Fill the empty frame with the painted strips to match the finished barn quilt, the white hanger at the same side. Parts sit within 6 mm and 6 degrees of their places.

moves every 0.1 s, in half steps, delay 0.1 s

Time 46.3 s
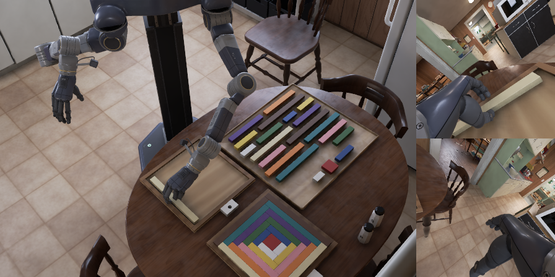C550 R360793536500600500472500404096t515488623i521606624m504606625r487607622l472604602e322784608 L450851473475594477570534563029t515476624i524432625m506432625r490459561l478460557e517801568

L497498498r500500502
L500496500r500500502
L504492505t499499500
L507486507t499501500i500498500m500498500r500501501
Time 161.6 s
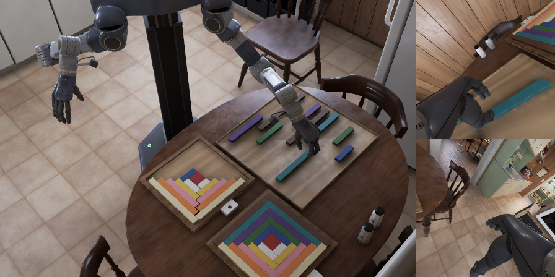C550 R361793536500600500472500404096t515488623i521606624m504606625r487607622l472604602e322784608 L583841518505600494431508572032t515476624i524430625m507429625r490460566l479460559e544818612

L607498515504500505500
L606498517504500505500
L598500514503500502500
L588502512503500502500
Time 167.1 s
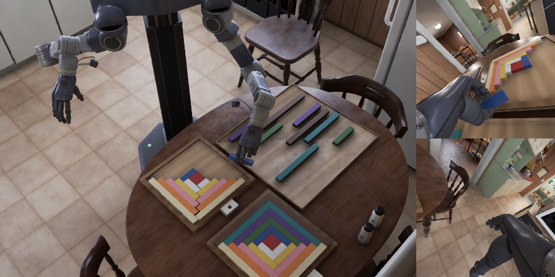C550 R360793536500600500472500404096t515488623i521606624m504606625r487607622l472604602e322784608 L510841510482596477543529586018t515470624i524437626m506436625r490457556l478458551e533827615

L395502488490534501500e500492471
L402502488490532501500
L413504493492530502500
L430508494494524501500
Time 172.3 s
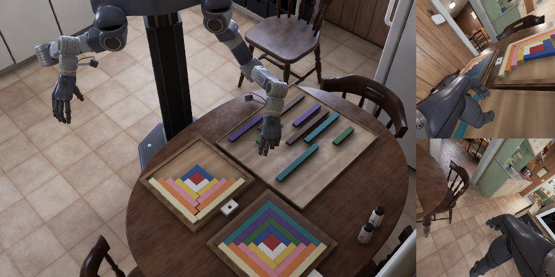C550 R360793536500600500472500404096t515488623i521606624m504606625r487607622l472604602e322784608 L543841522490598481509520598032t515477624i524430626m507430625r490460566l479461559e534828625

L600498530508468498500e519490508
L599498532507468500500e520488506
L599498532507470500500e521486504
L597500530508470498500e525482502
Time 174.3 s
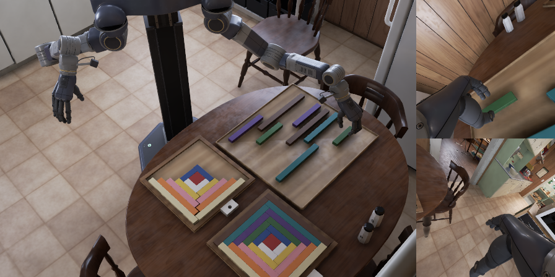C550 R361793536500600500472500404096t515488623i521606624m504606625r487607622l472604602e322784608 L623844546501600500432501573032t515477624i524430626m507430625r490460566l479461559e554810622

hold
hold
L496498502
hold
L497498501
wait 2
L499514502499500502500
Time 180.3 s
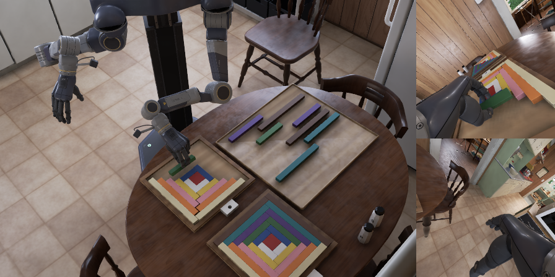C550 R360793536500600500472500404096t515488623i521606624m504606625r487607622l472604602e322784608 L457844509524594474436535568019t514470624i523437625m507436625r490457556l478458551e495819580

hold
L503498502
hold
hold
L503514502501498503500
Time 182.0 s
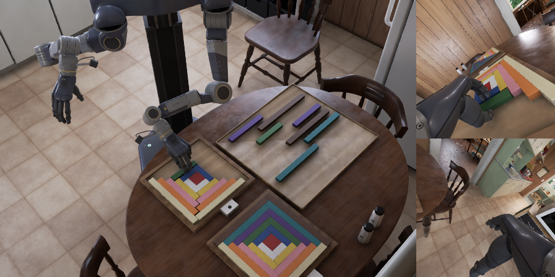C550 R360793536500600500472500404096t515488623i521606624m504606625r487607622l472604602e322784608 L458851508524594474434535567027t514474624i524432626m506432625r490458557l478459552e495820580

L507500497r500501503
L513498492r500500502l500500502
L513498492r500500502l500500502
L509498494
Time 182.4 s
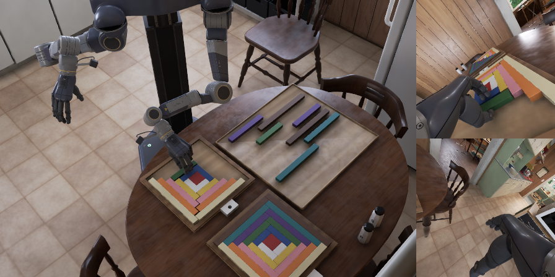C550 R360793536500600500472500404096t515488623i521606624m504606625r487607622l472604602e322784608 L460851506524594474434535567028t515475624i524432626m506432625r490460562l478461556e496819580

L505498496r500500502l501500502
Lr500500502l501500502
L499494504r500500502
L498486506t501501500i500498500m500498500l500500501
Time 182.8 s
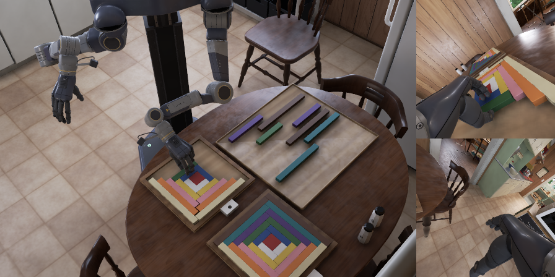C550 R360793536500600500472500404096t515488623i521606624m504606625r487607622l472604602e322784608 L460850505524594474434535567029t514476624i524432626m506432625r490460565l479461559e496819580

L500474507r500500501
L509464508
L537462520502500504500
L565468536506500506500
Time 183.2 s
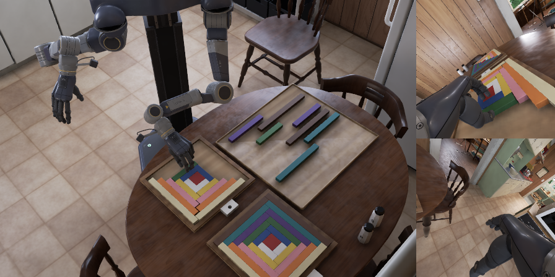C550 R360793536500600500472500404096t515488623i521606624m504606625r487607622l472604602e322784608 L461844507523594474434535567032t515477624i524430626m506430625r490460566l479461559e499820581

L586482547507500507500e564528545
L596492551508500505500
L598496550510500507500
L598498550509500508500
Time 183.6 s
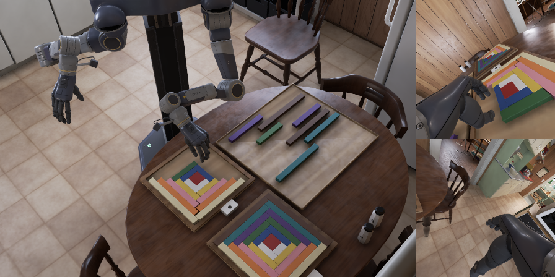C550 R361793536500600500472500404096t515488623i521606624m504606625r487607622l472604602e322784608 L480841517518596480433527569032t515477624i524430626m506430625r490460566l479461559e512827594

L598498550507500507500e535530585
L599500553508500505500e522526586
L599500553510500507500
L600498552510500507500
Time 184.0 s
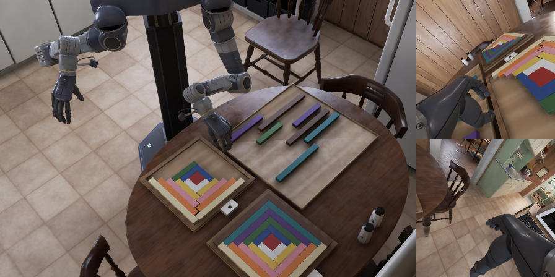C550 R360793536500600500472500404096t515488623i521606624m504606625r487607622l472604602e322784608 L501841528512598486432519571032t515477624i524430626m506430625r490460566l479461559e517833614

L600498552508500505500
L600500552508500505500
L600500552507500507500
L600500552507500507500
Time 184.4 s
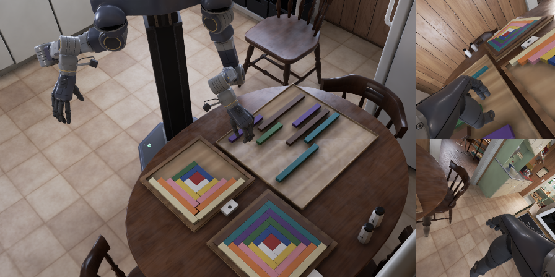C550 R360793536500600500472500404096t515488623i521606624m504606625r487607622l472604602e322784608 L522841540507599492431510572032t515477624i524430626m506430625r490460566l479461559e509837628

L592500549508500505500
L584502543508502505500
L568508535507502504500e509498508
L551510529505500503500
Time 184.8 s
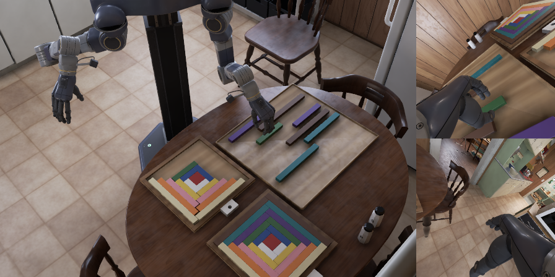C550 R360793536500600500472500404096t515488623i521606624m504606625r487607622l472604602e322784608 L541841549501600498431502573032t515477624i524430626m506430625r490460566l479461559e508837631

L533512519
L518512509
L507508504
hold
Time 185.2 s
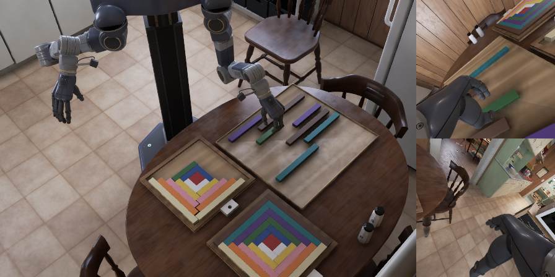C550 R360793536500600500472500404096t515488623i521606624m504606625r487607622l472604602e322784608 L547844553500600500431500573032t515477624i524430626m506430625r490460566l479461559e506837632

hold
hold
L497516501502500501500
L496532502
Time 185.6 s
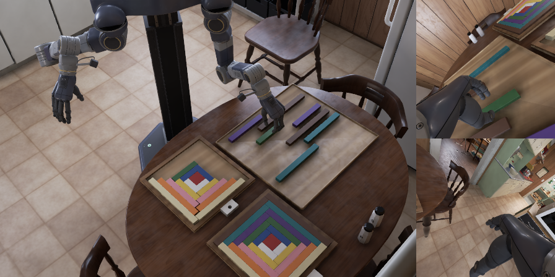C550 R360793536500600500472500404096t515488623i521606624m504606625r487607622l472604602e322784608 L547845553500600500431500573032t515477624i524430626m506430625r490460566l479461559e505837632

L497532501
L499524502t500496500i500505500m500504500
L501518503t500495500i500506500
L501512503t500495500i500506500m500504500
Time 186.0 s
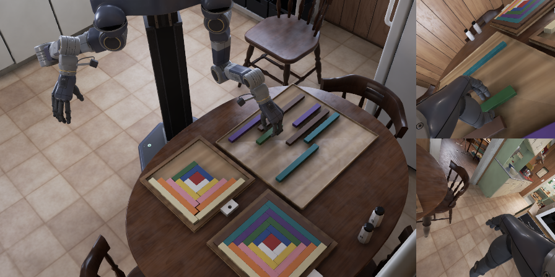C550 R360793536500600500472500404096t515488623i521606624m504606625r487607622l472604602e322784608 L547851553500600501431499573026t515474624i524433626m506433625r490460566l479461559e499838633

Lt500496500i500505500m500505500
L502502501t500496500
Lt500497499i499503499m500501500
L501500503t501489497i499506498m500503498r500500498l500499498
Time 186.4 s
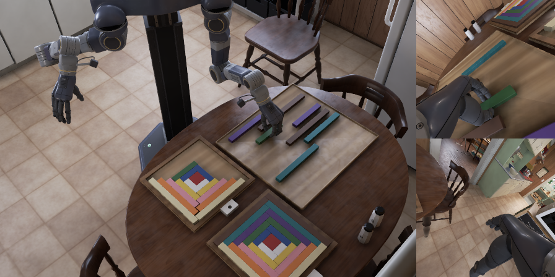C550 R360793536500600500472500404096t515488623i521606624m504606625r487607622l472604602e322784608 L547852553500600501431500573021t515472624i524437626m506436625r490460566l479461559e499838633

L501498503t501482494i498509497m499506497r500500497l501500497
L501490503t502481494i499510497m499507497r500500497l501499497
L500478500t502481494i498511497m499508497r500500497l501499497
L493464496497506501500r500500497
L484454492496512499500r500500497l500500498
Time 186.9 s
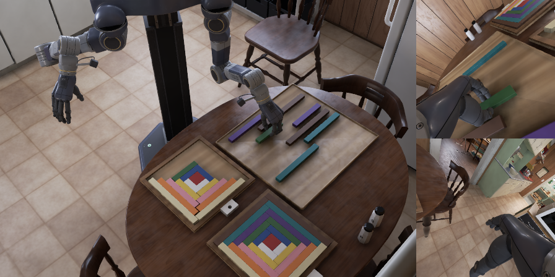C550 R360793536500600500472500404096t515488623i521606624m504606625r487607622l472604602e322784608 L547849553500600500432500573019t515470624i523437626m506436625r490460562l479460555e502837632

L472460484494520501500i499511496m500508497r500500497l500500498
L462474475493530500500
L455486470491534499500r500499497l500499498
L452492471490534501500
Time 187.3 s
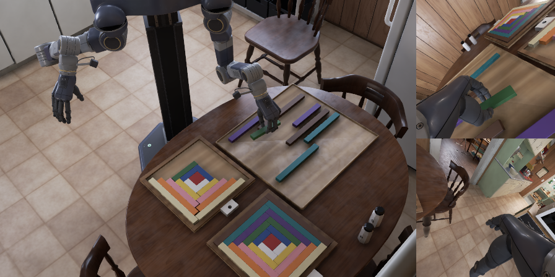C550 R360793536500600500472500404096t515488623i521606624m504606625r487607622l472604602e322784608 L540842548500600496446504584018t515470624i524437625m506436625r490460559l479460553e506837631

L452496471489536502500
L452498471492536502500r500499499l500499499
L452500471492534502500
L453500469490534501500
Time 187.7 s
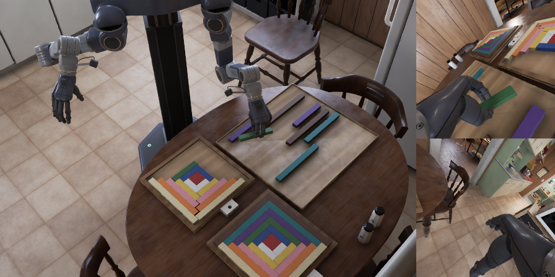C550 R360793536500600500472500404096t515488623i521606624m504606625r487607622l472604602e322784608 L529841541497599490470509595018t515470624i524437625m506436625r490458557l478458551e506837631

L455500470490534501500e514498500
L455500470490534501500e522498500
L455500470490534501500
L454498472489536502500
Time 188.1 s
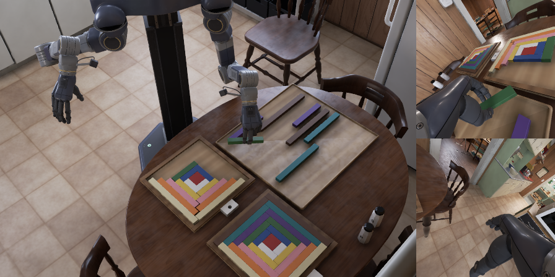C550 R360793536500600500472500404096t515488623i521606624m504606625r487607622l472604602e322784608 L518841533494598484496516599018t515470624i524437625m506436625r490458556l478458551e510837630

L454498472489536502500
L455500470490534501500
L453500469490534501500
L453498469490534501500r499499499
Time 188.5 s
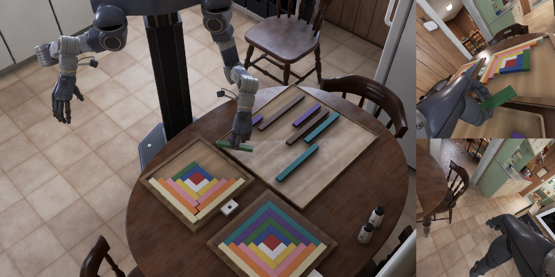C550 R360793536500600500472500404096t515488623i521606624m504606625r487607622l472604602e322784608 L508841526488597479522523595018t515470624i524437625m506436625r490458556l478458551e517835627

L455498470490534501500
L455500470490534501500
L455500470492534502500
L455502470492534502500
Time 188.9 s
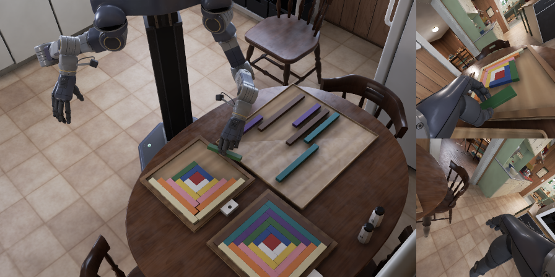C550 R360793536500600500472500404096t515488623i521606624m504606625r487607622l472604602e322784608 L497841519482596477546529584018t515470624i524437625m506436625r490457556l478458551e525831620

L460504474490532501500
L463504476492528502500e525482466
L470506480493522503500e519484472
L478510486494516501500
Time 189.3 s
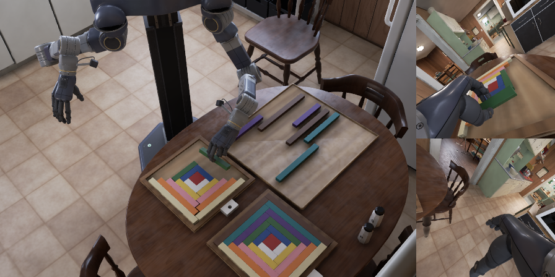C550 R360793536500600500472500404096t515488623i521606624m504606625r487607622l472604602e322784608 L488842513476594476563534570018t515470624i524437625m506436625r490457556l478458551e531827612

L486512493496510499500
L492510497497506501500
L497506501
hold
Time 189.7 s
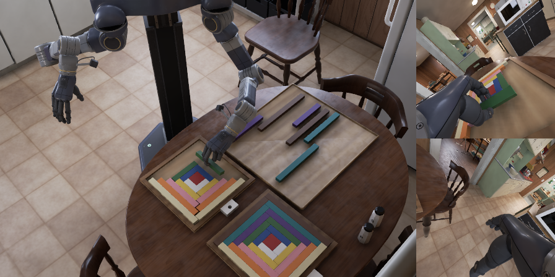C550 R360793536500600500472500404096t515488623i521606624m504606625r487607622l472604602e322784608 L485845511474593476568536564018t515470624i524437625m506436625r490457556l478458551e531827611

hold
hold
L501510498502498501500
L499522497503496499500
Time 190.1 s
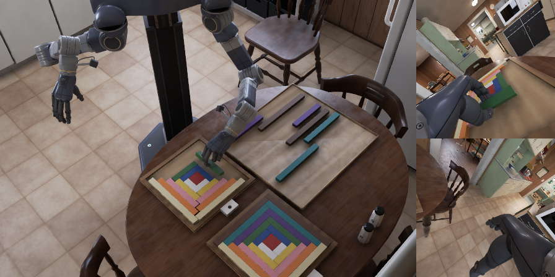C550 R360793536500600500472500404096t515488623i521606624m504606625r487607622l472604602e322784608 L485846510474593476567536565018t515470624i524437625m506436625r490457556l478458551e530827611

L498522496
L501518496t502485496i499508498m500506498
L501512496t501495499i500503499m500502499
L499506497t500501500i500499500m500499500
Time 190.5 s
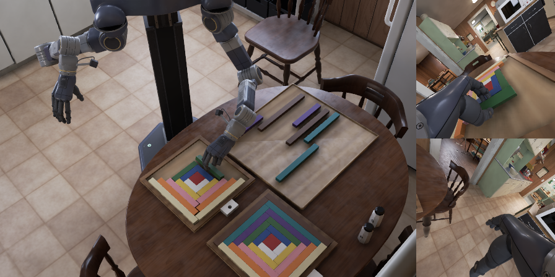C550 R360793536500600500472500404096t515488623i521606624m504606625r487607622l472604602e322784608 L485850509474594477567535566019t515471624i524437626m506436625r490457556l478458551e529828610

L500502500t500502500i500498500m500498500
Lt500503500i500497500m500497500
Li500497500m500497500
Li500497500m500498500r500501502l500501501
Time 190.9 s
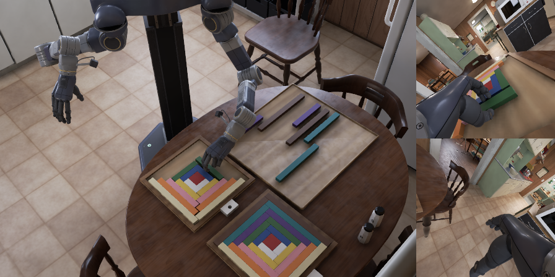C550 R360793536500600500472500404096t515488623i521606624m504606625r487607622l472604602e322784608 L485851509474594476567535566026t515474624i524434626m506433625r490457556l478458551e529828610

Lr501503503l501502505
Lr500502506l500501503
L497498498m500499500r500501504l501501505
L491498492l501501504
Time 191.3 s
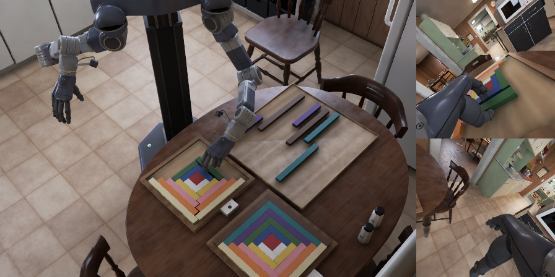C550 R360793536500600500472500404096t515488623i521606624m504606625r487607622l472604602e322784608 L484851508474594476567535566028t515475624i524432626m506432625r490460561l478460555e529827610

L491500492r500500502
L492500495r500500502l500500502
Lr500500502l500500501
L500498500r500500502
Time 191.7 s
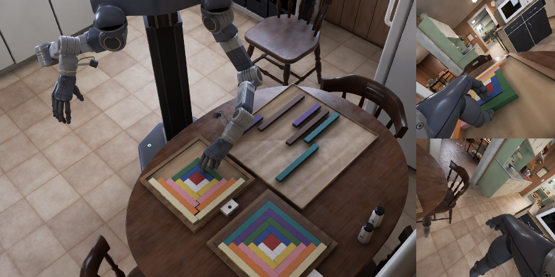C550 R360793536500600500472500404096t515488623i521606624m504606625r487607622l472604602e322784608 L483851507474594477567535566028t515475624i524432626m506431625r490460564l478461559e529827608

L502492504r500500502
L506486506t500502500i499498500m500498500
L507474507500498500500r500500501
L511464509502496501500i500498500
